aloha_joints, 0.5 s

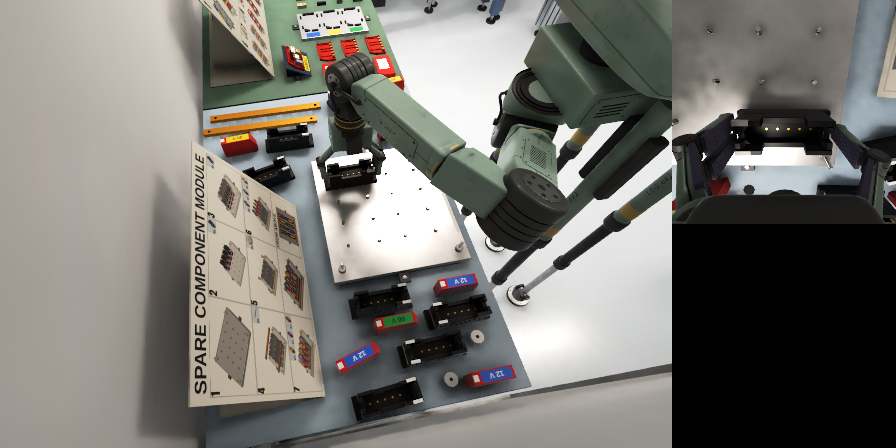R joints -60 112 75 119 66 96 27, 614 -17 917, 0 9 -100, 100 0 0, 113. Torso joints 577. Base. Camera 734 491 1596, -8 -48 -87, -98 19 -2
[-1.040, 1.957, 1.313, 2.085, 1.152, 1.671, 0.471, 0.94, 0.577, 0.000, 0.000, 0.000]

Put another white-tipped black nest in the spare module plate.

[-0.884, 1.943, 1.260, 1.798, 1.162, 1.816, 0.961, 0.51, 0.577, 0.000, 0.000, 0.000]
